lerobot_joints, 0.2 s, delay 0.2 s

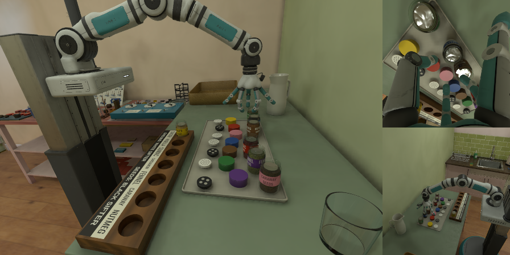R joints -9 65 57 0 58 106, 751 115 130, -1 -1 -100, -12 -99 1, 65, tips 0 -41 147, 111 -36 131, 24 32 146, -23 33 146, -111 -36 131. Torso joints 871. Base. Camera 646 -690 390, -19 90 -40, 98 17 -9
{"j1.pos": -9.5, "j2.pos": 65.2, "j3.pos": 57.0, "j4.pos": -0.2, "j5.pos": 58.2, "j6.pos": 106.2, "grip.pos": 41, "thumb_x.pos": 0.0, "thumb_y.pos": -40.6, "thumb_z.pos": 147.0, "index_x.pos": 110.9, "index_y.pos": -35.8, "index_z.pos": 131.1, "middle_x.pos": 23.6, "middle_y.pos": 32.4, "middle_z.pos": 146.5, "ring_x.pos": -23.5, "ring_y.pos": 32.6, "ring_z.pos": 146.3, "little_x.pos": -110.9, "little_y.pos": -35.8, "little_z.pos": 131.0, "t1.pos": 870.6, "forward.pos": 0.0, "left.pos": 0.0, "turn_left.pos": 0.0}

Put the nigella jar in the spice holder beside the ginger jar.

{"j1.pos": -9.8, "j2.pos": 73.4, "j3.pos": 42.4, "j4.pos": -0.1, "j5.pos": 63.9, "j6.pos": 109.2, "grip.pos": 41, "thumb_x.pos": 0.0, "thumb_y.pos": -40.6, "thumb_z.pos": 147.0, "index_x.pos": 113.3, "index_y.pos": -36.6, "index_z.pos": 128.5, "middle_x.pos": 23.8, "middle_y.pos": 32.8, "middle_z.pos": 145.8, "ring_x.pos": -23.5, "ring_y.pos": 32.8, "ring_z.pos": 146.2, "little_x.pos": -114.2, "little_y.pos": -36.8, "little_z.pos": 127.7, "t1.pos": 870.7, "forward.pos": 0.0, "left.pos": 0.0, "turn_left.pos": 0.0}
